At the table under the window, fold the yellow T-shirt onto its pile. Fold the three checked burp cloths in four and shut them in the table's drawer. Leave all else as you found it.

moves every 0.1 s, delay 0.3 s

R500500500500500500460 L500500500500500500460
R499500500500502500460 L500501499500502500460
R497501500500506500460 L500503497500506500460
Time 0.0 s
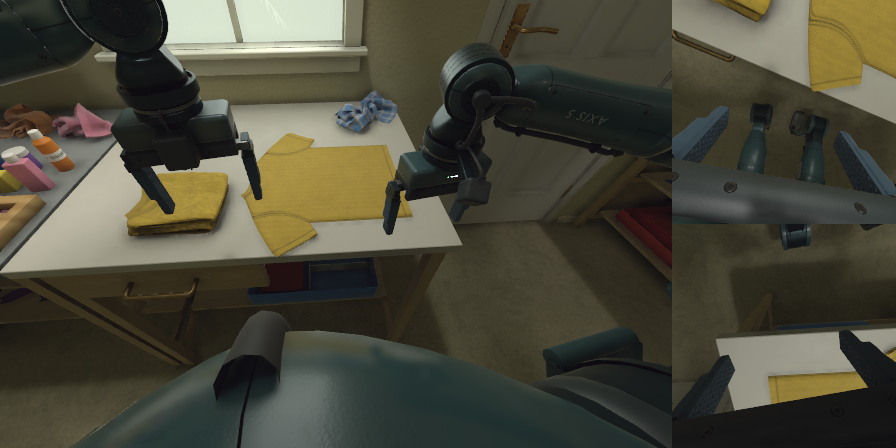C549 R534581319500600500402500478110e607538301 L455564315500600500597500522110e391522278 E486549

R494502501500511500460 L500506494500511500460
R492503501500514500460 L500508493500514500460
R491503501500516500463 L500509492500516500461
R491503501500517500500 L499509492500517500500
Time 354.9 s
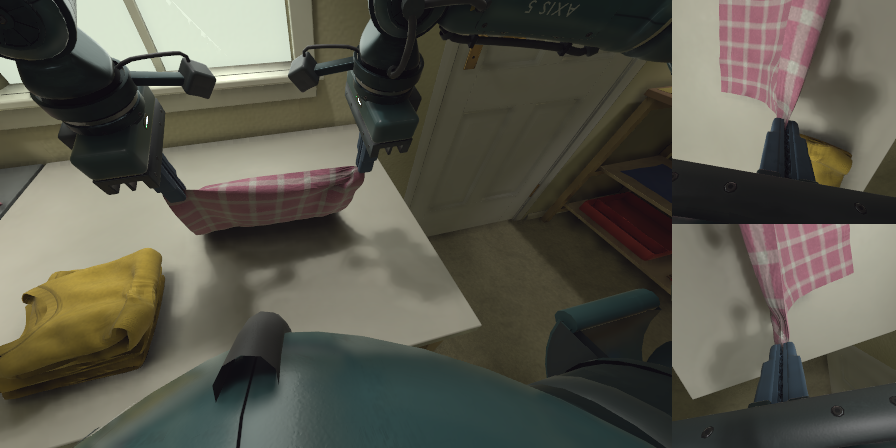C549 R509560328494597523477476594002e587514311 L445560312495597522523523405002e382524269 E486548

R507511470493501498500 L507511470493500498500
R507510470493500498500 L508510469493500498500
R507510470493500498500 L508509470493501498500
R507508472493500499500 L507509472493501499500
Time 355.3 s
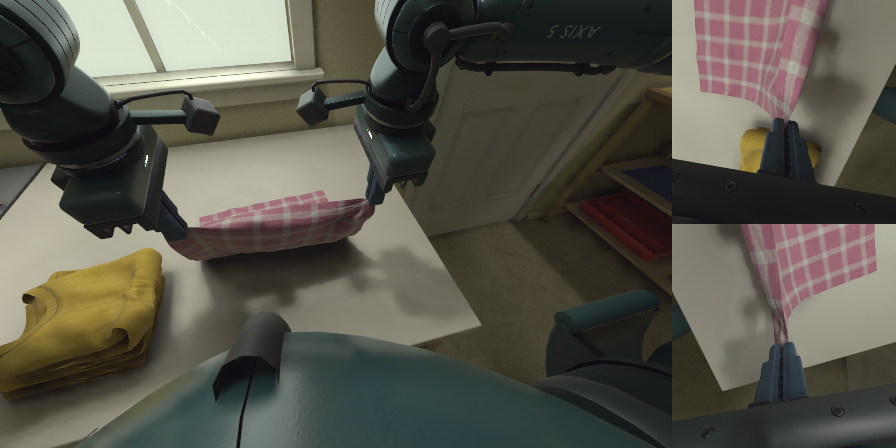C549 R512565315497599514477486596002e589515310 L448565299497599513523513404002e381526267 E486548

R506507476494500499500 L506508476494500499500e499500499
R504505482495500499500 L505505482496500499500
R503504487 L503503487497500499500
hold
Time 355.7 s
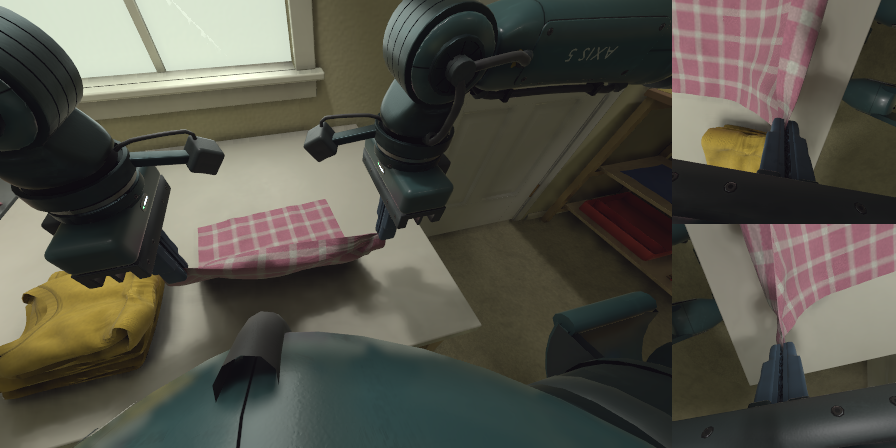C549 R515569303498600504477496597002e591517310 L451569287499600504523504403002e380528267 E486548

R501501498
R500500500499500500500 L500500500
hold
hold
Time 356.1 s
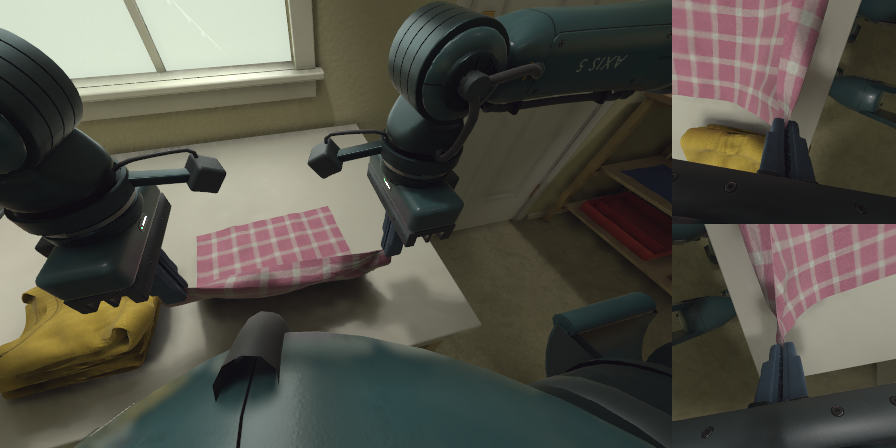C549 R516570298499600501477499597002e591517310 L452570283500600500523500403002e380527267 E486548

hold
R499500501 L500500500499500500500
R497500505499499499500e496497502 L497501503498499500500
R493500510497499499500e492496503 L494502507497499499500
R489500515496499499500e488500506 L490503511496499499500
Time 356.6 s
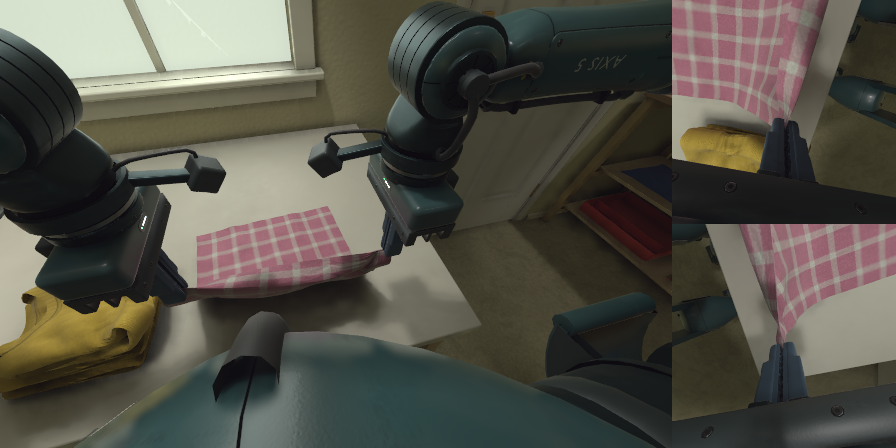C549 R516570298499600500477500597002e591518310 L452570283500600500523500403002e379527267 E486548

R486501518495498498500 L488504513495498499500
R486501520494498498500 L487505515495498499500
R486502521494498498500 L487507515494498498500
R487502520494498498500 L488507515494498498500
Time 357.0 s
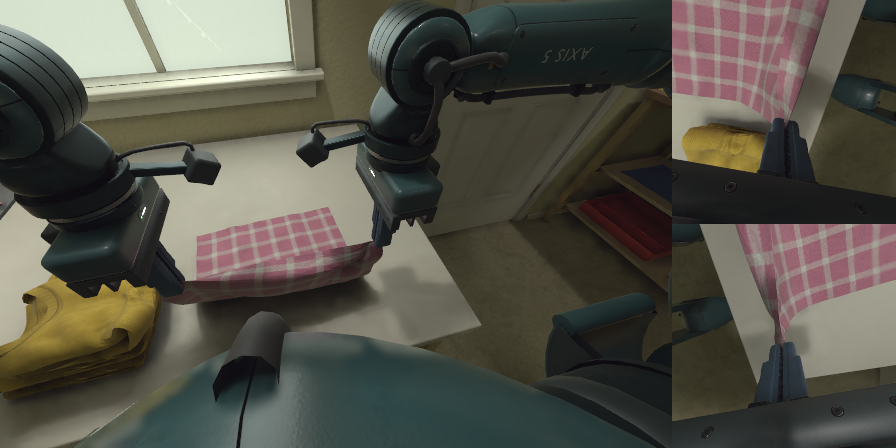C549 R513571303501600496475504597002e588517312 L449571286501600495525495403002e378529266 E486548

R488502520495498498500 L489507515494498499500
R489502520495499499500 L489508515495499499500
R490503520495499499500 L490508516494499498500
R491506520495499498500 L491509516494499498500
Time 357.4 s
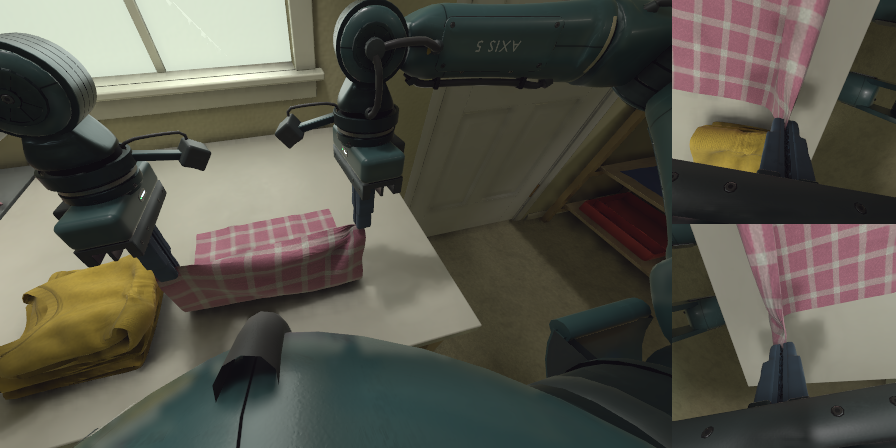C549 R507571312504599487473514595002e581519316 L444574292504599486527486405002e377532264 E486548

R491509520495499498500 L491510516494499498500
R491512519495500498500 L491512516493500498500
R491514519495500499500 L491513517493500498500
R491516518496500499500 L491513517493499498500
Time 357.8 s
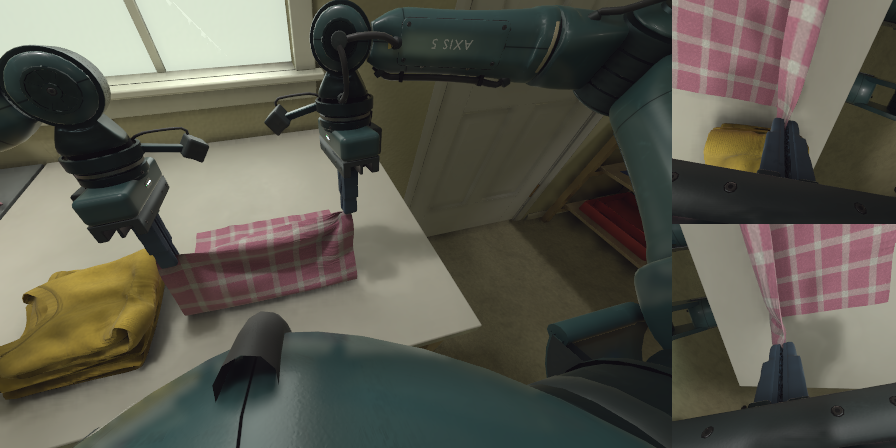C549 R502574321507597478471523593002e573523319 L440578300507597477528476407002e378536266 E486548

R492516518496499498500 L492513516494499498500
R492517518495499498500 L492514516494500498500
R492517518495500499500 L492515516494500498500
R492517517496500499500 L493514515494499499500e509504510
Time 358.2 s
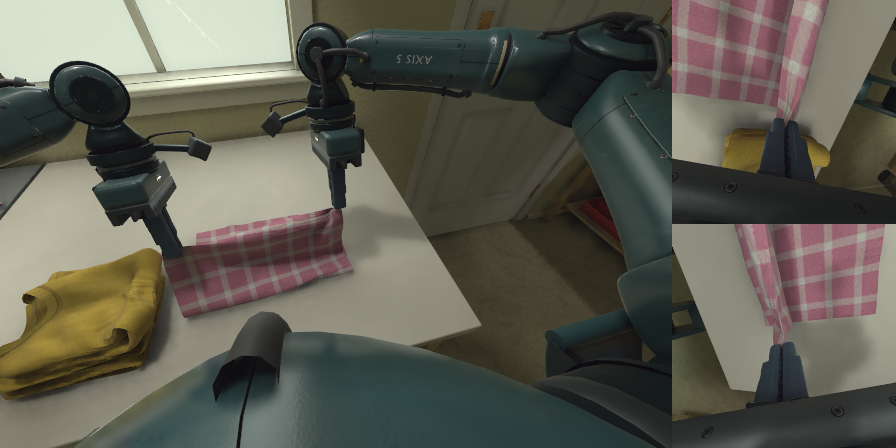C549 R499579328509596472472529591002e567526321 L436583306510594468528466410002e380539268 E486548

R493516517497500498500 L493514514494500499500e509497510
R493516517497500499500e479508502 L494514514495500498500e510496511
R494517517497500499500 L494514515496500498500e510500510
R494517517497500499500 L494514515496500499500e512505511
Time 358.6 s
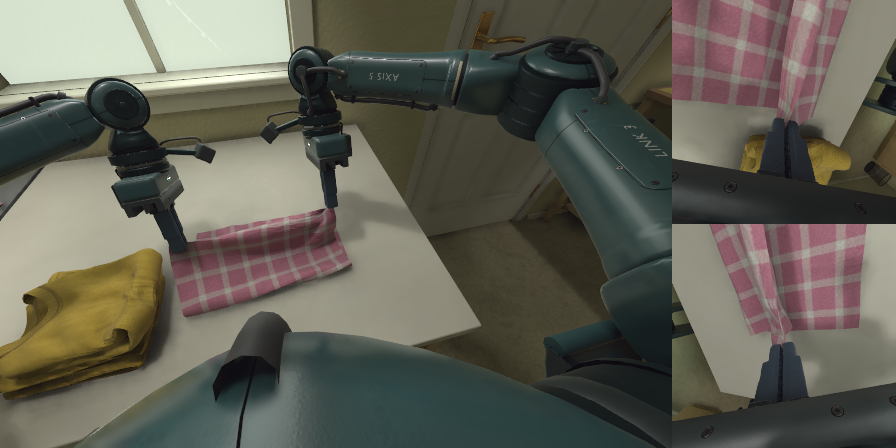C549 R495586336511593466472536589002e559531323 L433589313513590459528457414002e383542272 E486548

R494518517498500499500 L494515514496500499500
R495519517498500499500 L495516513496500499500
R495519516498500499500 L496515513496500499500
R496518514498500499500 L496514512496500499500
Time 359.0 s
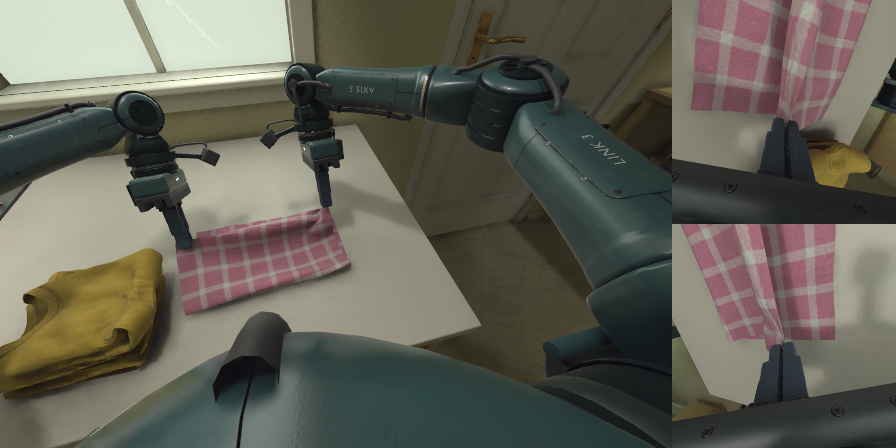C549 R493593343512591461473541587002e550535324 L431595319515587453526451417002e388542277 E486548

R497515512498500499500 L497513510497500499500
R498511509 L498510507498500500500
R498508507499499500500 L498506504498500500500
R499504504 L499503502
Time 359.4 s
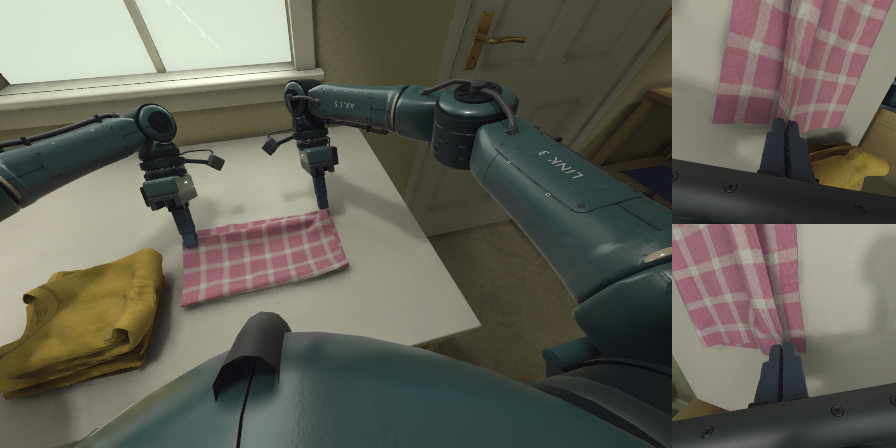C549 R491601349513590458473544586002e540541323 L429601324517584448525445420002e395546282 E486548

hold
hold
hold
R500500499500501499500 L499500501500501500500
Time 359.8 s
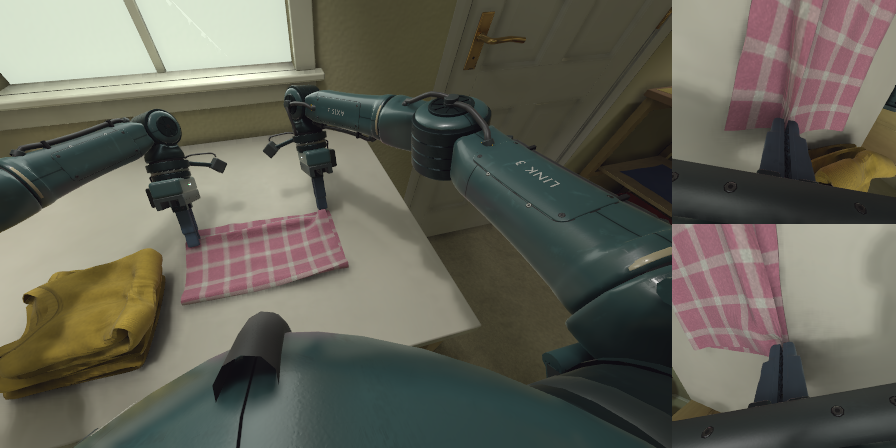C549 R490604352514589457473545585002e534544321 L428603326517583446525444421002e398548284 E486548

R500500498500502499500 L499500501500502500500
R500500497500503500500 L499500502500503500500
R500500496500504500500 L499500502500503500500
R500500496500504500500 L498500502500503500500
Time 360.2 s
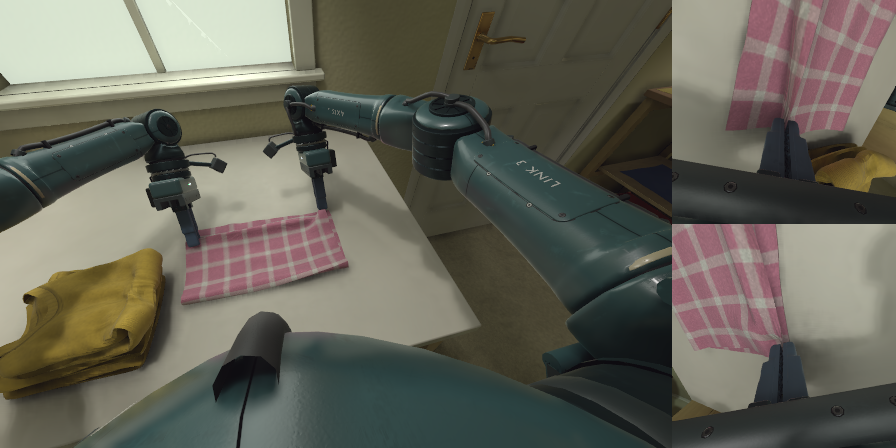C549 R490604352514589457474545585002e534544321 L428603326516583446524444421002e398548284 E486548

R499500496500503500500 L498500501501503500500
R499500497500502500500 L498499501
L499500501500502500500
R501500499500501500500
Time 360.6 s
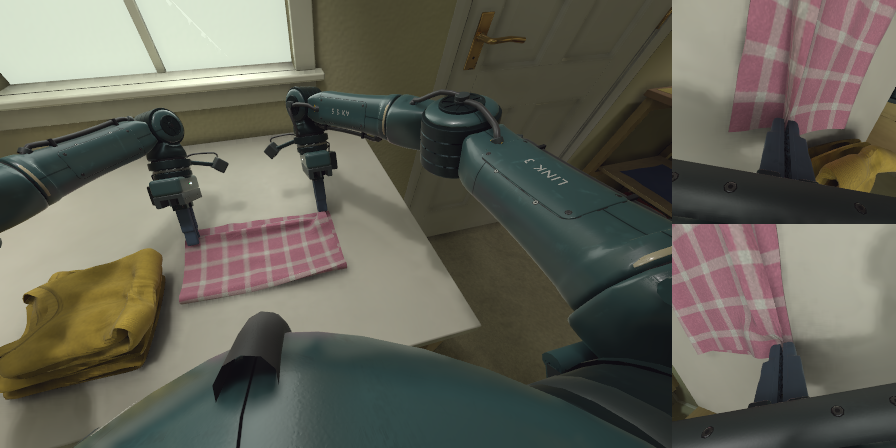C549 R490604350512589456478545587002e537543322 L428603327514583446521444420002e400548285 E486548

hold
R500500500
hold
hold
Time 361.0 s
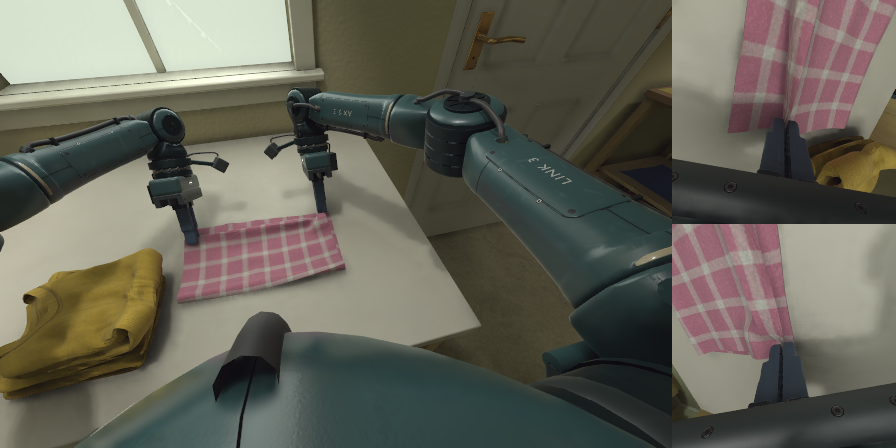C549 R490604349511589456480545587002e538543322 L427603327513583446519444419002e400547286 E486548

hold
R500501500499500500515 L500500500500500500514
hold
R500500500
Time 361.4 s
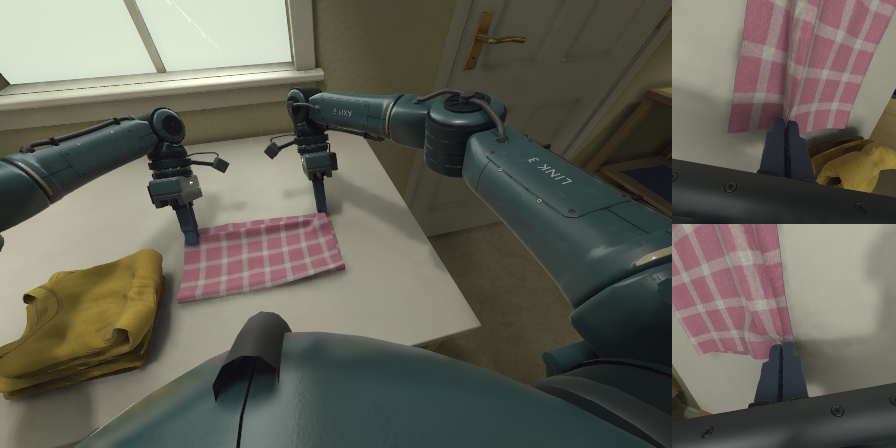C549 R490604349511589456480545587002e538543322 L427603327513583446519444419002e400547286 E486548

hold
hold
hold
hold
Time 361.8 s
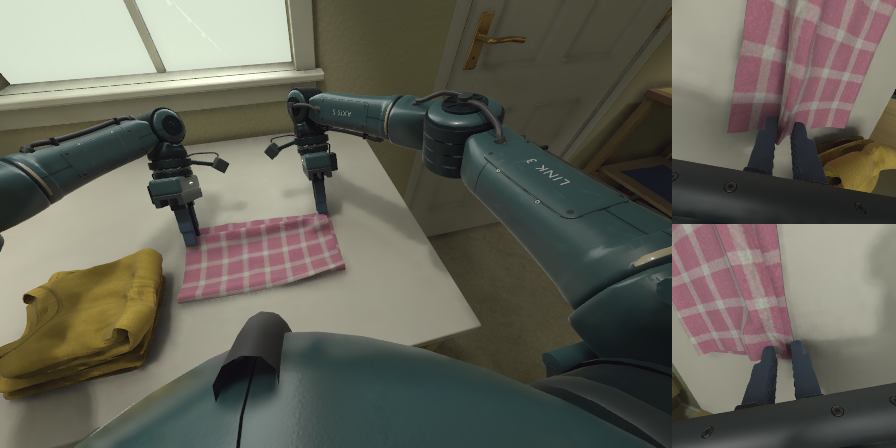C549 R490604349511589456480546587017e538544322 L427603327513583446519444419016e400547286 E486548

hold
R499500503501500500500 L498499505
R498499508502500501500 L497499511501499500500
R497498513503500501500 L495500519503499500500
R496498516505500501500 L494500523504500501500
R496497514506500501500 L495498521505500502500
R497496512507501502500 L497497517506499502500
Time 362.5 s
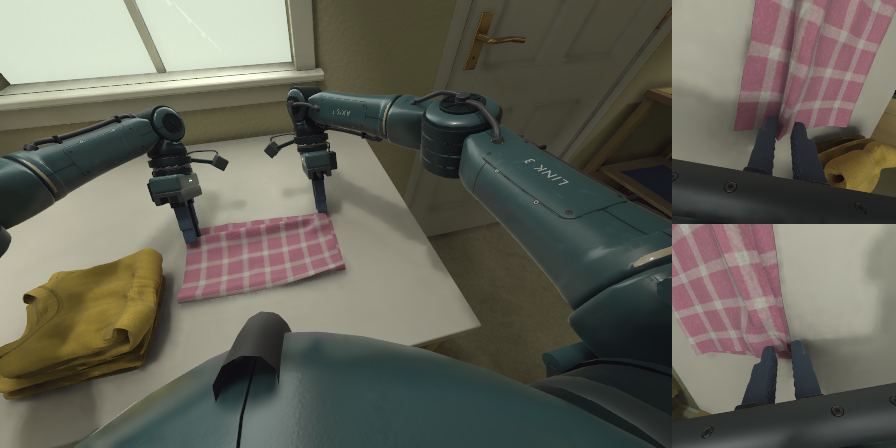C549 R490604351511590457480544587017e537543322 L427603330513583446520445419016e402547287 E486548

R499492508509503501500 L499494511508498503500
R501488504510506501500 L502490507509498504500
R503483502510507501500 L503483504510497504500e480484491
R503479501510507501500 L504479503510496504500
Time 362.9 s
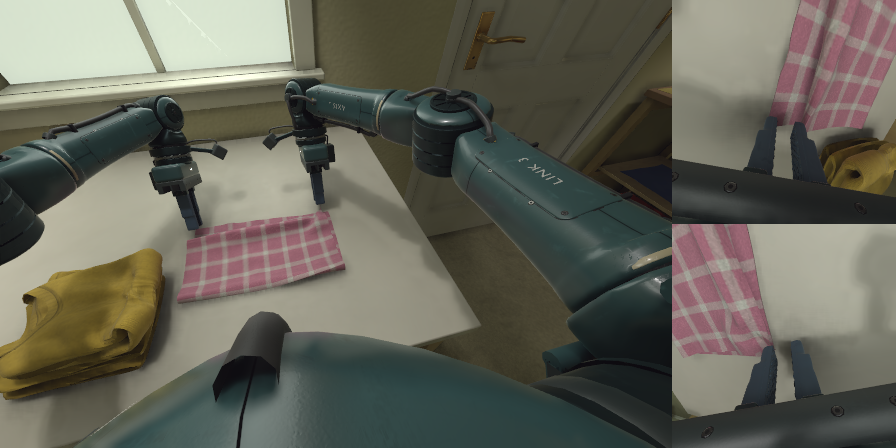C549 R488602357508593465480536591017e536541322 L425602339512588453522452415016e408546290 E486548

R502477499509506501500 L503477502509497503500
R503478497507505501500 L503478501508498503500
R503483498505504500500 L503481501506498502500
R502487498504503500500 L502486500504498501500
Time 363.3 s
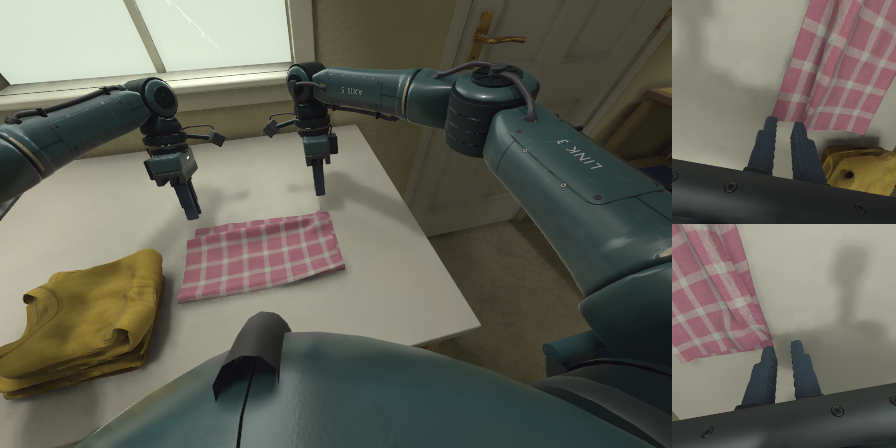C549 R489596358505597478488523597017e545535323 L426596340509593465527464411016e401541287 E486548

L501493500
hold
R500500500500500500500
hold
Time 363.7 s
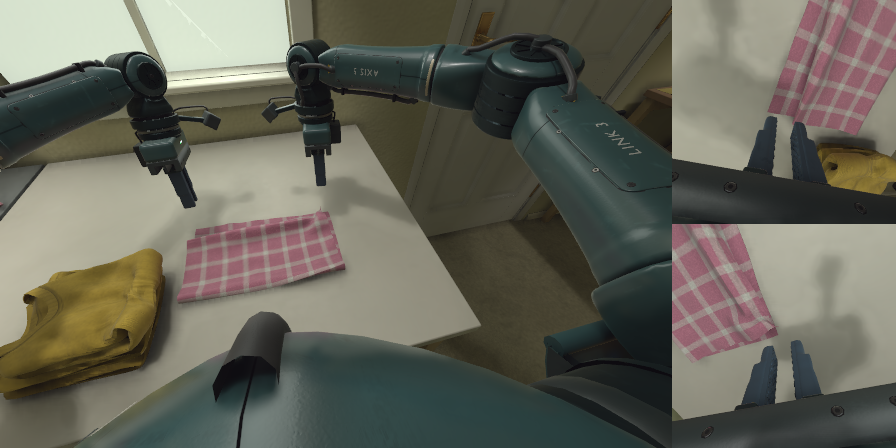C549 R490588357503599486493514599017e551530323 L427588341507597475531474409016e397536284 E486548

hold
L500500500500500500514
L500502499501501501500
L500503497
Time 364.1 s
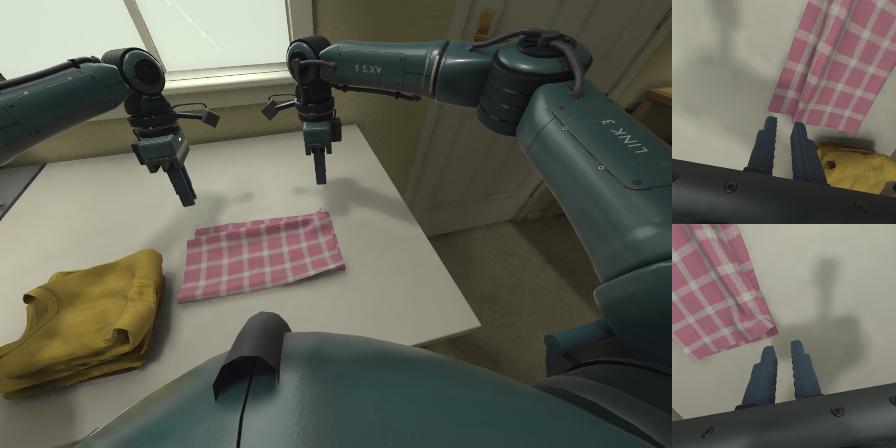C549 R490588357503599487494513599017e552529323 L427588341507597475531474409016e397536284 E486548

L500503495502501500500
L501503495502501500500
L501503496502501500500
L501504496502501501500
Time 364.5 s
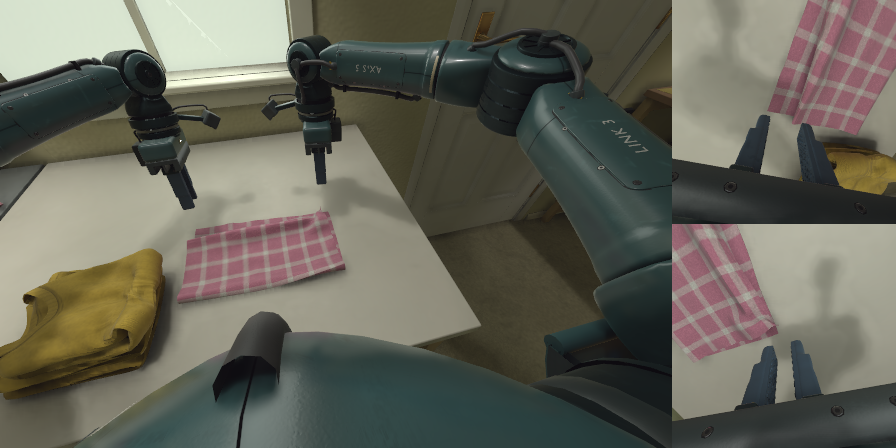C549 R490588357503599487494513599017e552529323 L427588340506597476531475408030e396536284 E486548

L501504496502501501500
L501504496502501500500
L501504496502501500500
L500504496502500500500
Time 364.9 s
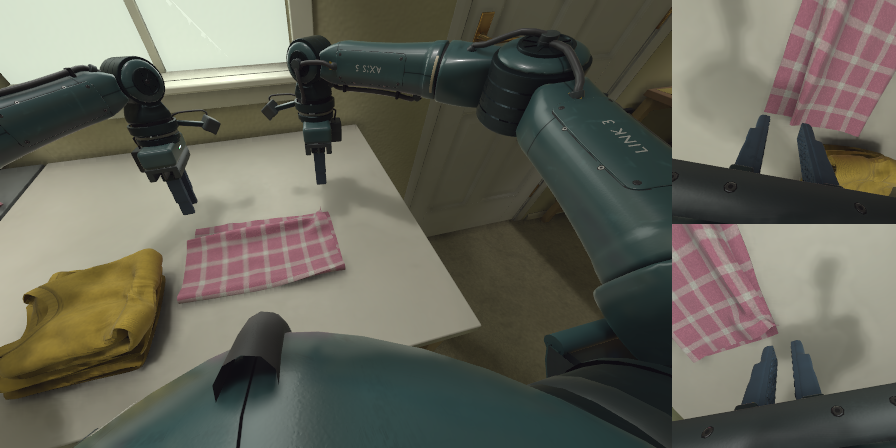C549 R490588357503599487494513599017e552529323 L428590338505598479529478407030e393537282 E486548

L500504496502500501500
L500503497502501501500
L501504496502502500500e495498495
L501504496502501500500
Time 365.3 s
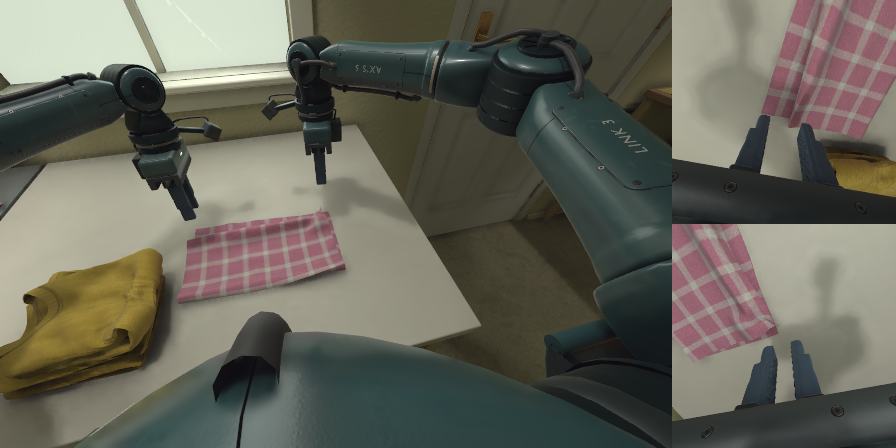C549 R490588357503599487494513599017e552529323 L428592336504598482529482406030e390537279 E486548

L501504497503501500500
L501504497
L501505497502501501500
L500505497502501501500
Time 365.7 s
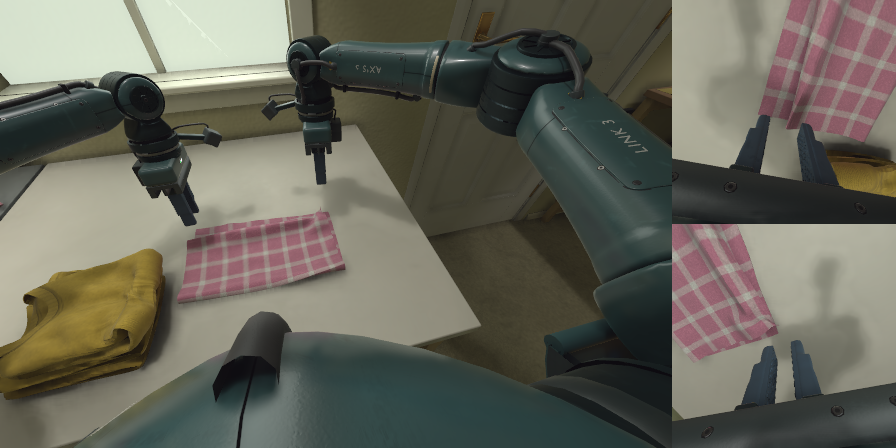C549 R490588357503599487494513599017e552529323 L428593335503599485527484405030e389537278 E486548

L500505497502501500500
L500505497502501500500
L501505497503501500500
L501505497
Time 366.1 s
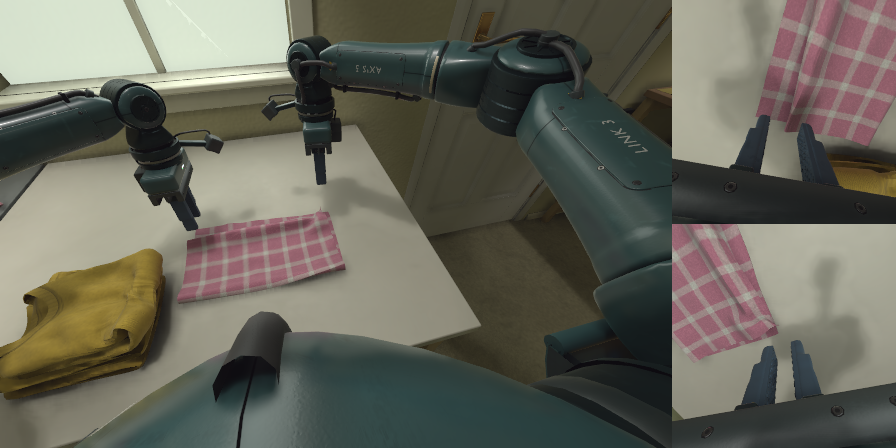C549 R490588357503599487494513599017e552529323 L428595334502599488526488404030e387538276 E486548

L501505498502501501500
L501505498502501501500
L501505498502501500500
L500505498502500500500
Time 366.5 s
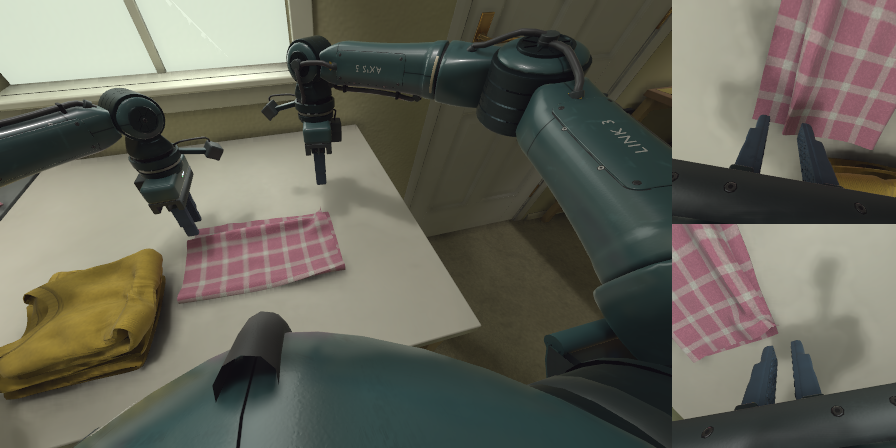C549 R490588357503599487494513599017e552529323 L429597332502600491525491404030e386539275 E486548

L500505498502501501500
L500506498502501501500
L500506499
L500506499501500500500
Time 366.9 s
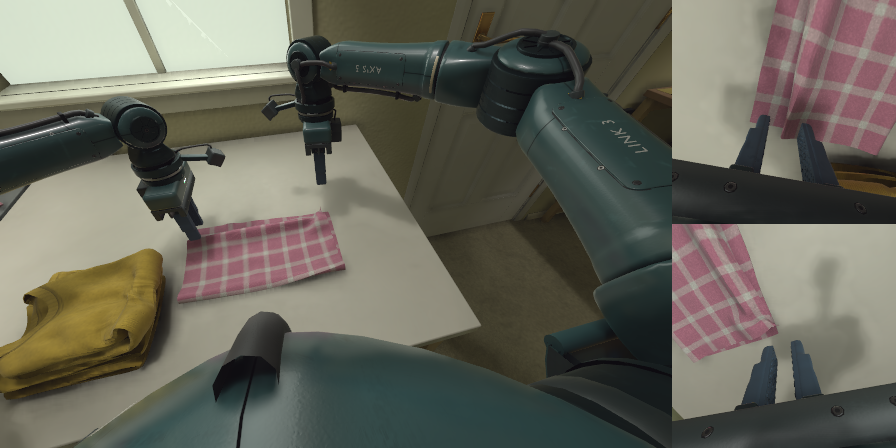C549 R490588357503599487494513599017e552529323 L429599332501600494524494403030e385540274 E486548

L501506499501500500500
L500506498501500500500
L500505499502500500500
L500505499
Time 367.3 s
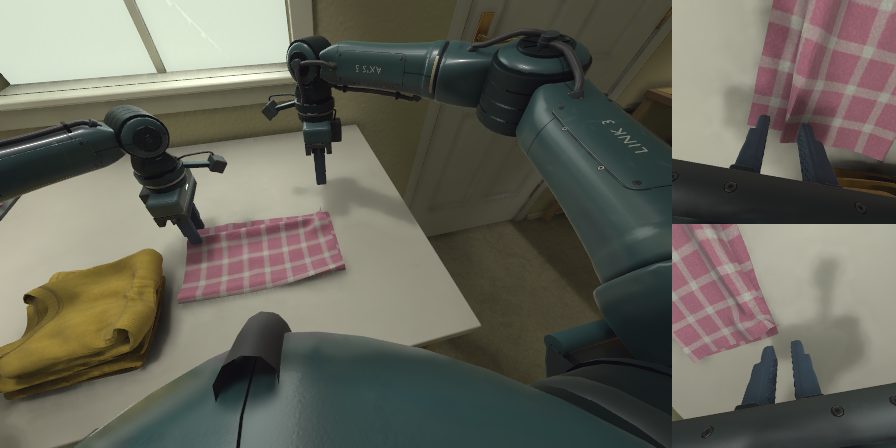C549 R490588357503599487494513599017e552529323 L429602331500600497523497403030e384541273 E486548

L501505499501500501500
L500506499
L500505500501500500500
hold
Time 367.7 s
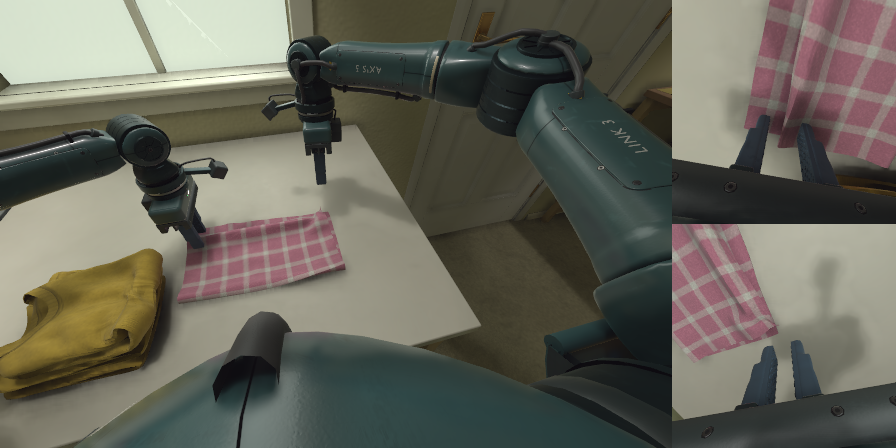C549 R490588357503599487494513599017e552529323 L429604330500600499523499403030e383542272 E486548

hold
hold
L500500500500500500493
hold
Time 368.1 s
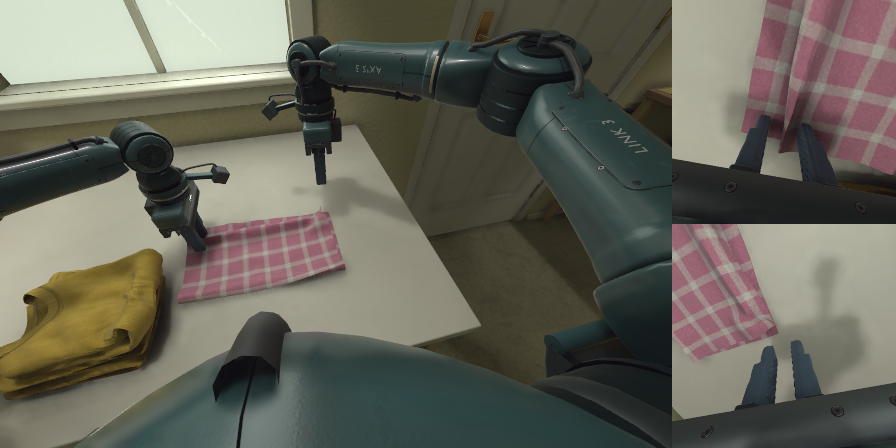C549 R490588357503599487494513599017e552529323 L429606330500600500523500403030e383543272 E486548

L500500500500500500493
L500500500500500500493
hold
L500500500500500500493
hold
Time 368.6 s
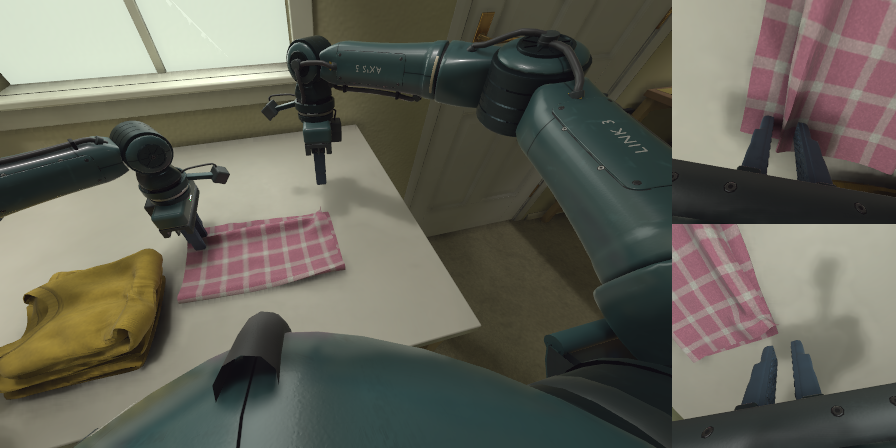C549 R490588357503599487494513599017e552529323 L429606330500600500523500403018e383543272 E486548

L500500500500500500497
hold
L500500500500500500497
hold
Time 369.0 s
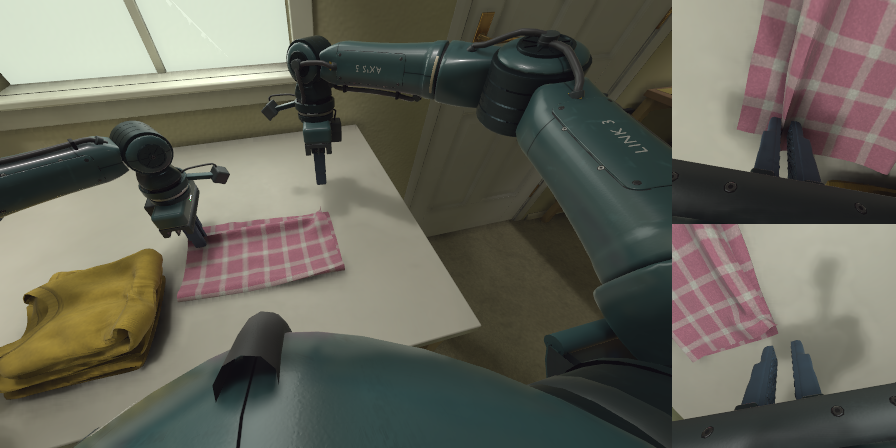C549 R490588357503599487494513599017e552529323 L429606330500600500523500403004e383543272 E486548

hold
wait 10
L500497499503500502500
L500493499507499504500
L501490499511499506500e494489494
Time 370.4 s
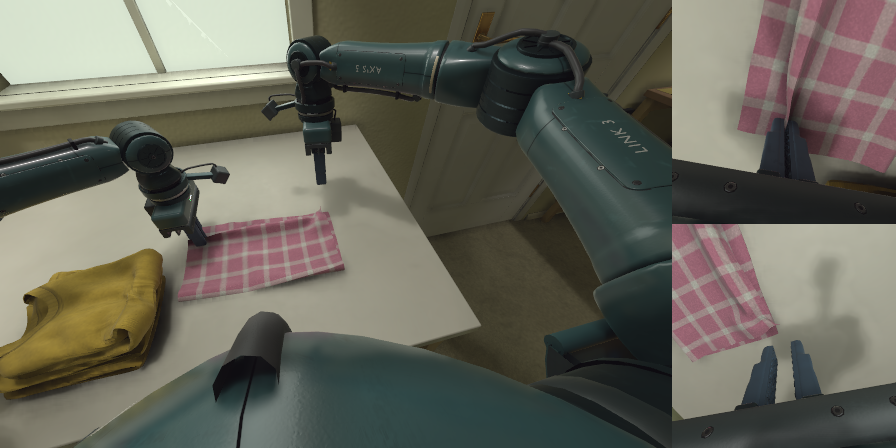C549 R490588357503599487494513599017e552529323 L429606330500600500523500403002e383543272 E486548

L501490500514500507500
R500500500 L501491500515500508500
L500492499514500508500
L500494499514500508500
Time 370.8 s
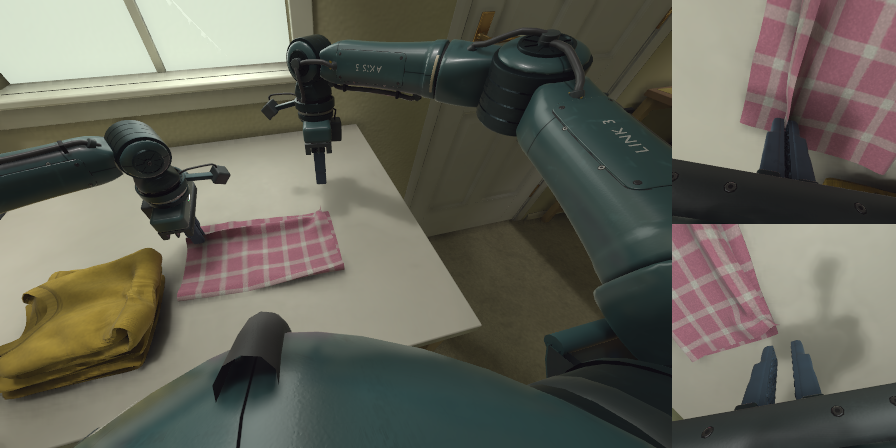C549 R490587357503599487494513599017e552529323 L429602330493599512523513404002e381539270 E486548

L500494500515500508500
L500495500514500507500
L500496500511500506500
L500498500508500505500
